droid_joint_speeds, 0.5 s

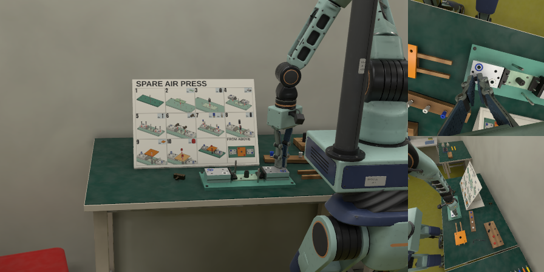R joints 9 40 40 135 -66 27 -122, 326 151 57, 1 -1 -100, -49 87 -1, 8. Torso joints 357. Base. Camera -1107 630 649, 93 -15 -33, -15 -99 3

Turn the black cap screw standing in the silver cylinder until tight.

[-0.36, -0.15, -0.40, 0.00, 0.45, -0.24, 1.64, 1.00, 0.000, 0.000, 0.000, 0.000]
